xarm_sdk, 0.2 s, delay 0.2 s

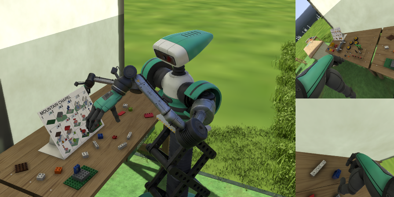R 294 -777 856, 0 1 -100, 6 -100 -1, 24, tips 16 19 107, 17 74 107, 6 43 74, -10 40 66, -21 39 60. L 544 229 1239, 0 0 -100, -100 0 0, 96, tips 15 12 123, 21 -106 124, 4 -106 125, -13 -107 122, -28 -104 102. Base. Camera 889 1122 1798, -47 -77 -43, -86 50 3
right.set_servo_cartesian([294.0, -776.9, 856.2, -179.6, 0.1, 3.3])
right.set_gripper_position(215)
right.move_thumb(16.3, 19.5, 106.6)
right.move_index(16.9, 74.1, 107.3)
right.move_middle(6.2, 43.4, 74.2)
right.move_ring(-9.8, 40.1, 66.3)
right.move_little(-21.0, 38.8, 59.8)
left.set_servo_cartesian([543.8, 229.3, 1238.8, -179.9, -0.1, -90.0])
left.set_gripper_position(850)
left.move_thumb(15.1, 12.0, 123.1)
left.move_index(21.1, -105.7, 124.2)
left.move_middle(4.0, -106.2, 125.3)
left.move_ring(-12.5, -106.9, 121.5)
left.move_little(-28.1, -104.4, 102.2)
base.move(0.0, 0.0, 0.0)

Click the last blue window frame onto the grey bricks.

right.set_servo_cartesian([293.6, -779.1, 833.4, -180.0, 0.2, 1.6])
right.move_thumb(17.1, 19.1, 106.3)
right.move_middle(6.2, 43.5, 73.9)
right.move_ring(-9.9, 40.0, 65.9)
right.move_little(-20.9, 39.2, 59.5)
left.set_servo_cartesian([543.4, 229.8, 1238.8, -179.9, -0.2, -90.0])
base.move(0.1, 0.0, 0.0)
